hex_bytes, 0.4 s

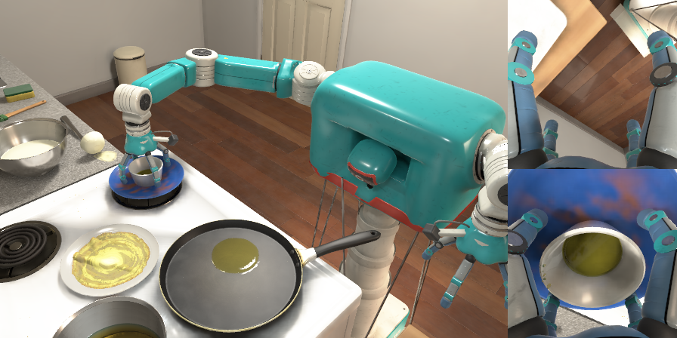R -282 683 926, 1 100 -1, -79 1 -61, 112, tips 0 -63 123, 63 0 123, 0 62 123, -62 0 123. L 375 582 487, 0 100 0, -69 0 73, 126, tips 0 73 123, 73 0 123, 0 -73 123, -73 0 123. Camera 731, 1 59 81, 100 -1 0

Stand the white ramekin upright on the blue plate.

80B7E45B38008008001B8800800800800800800800800800800800800800800800800800800000800800800800800800800800800800800800
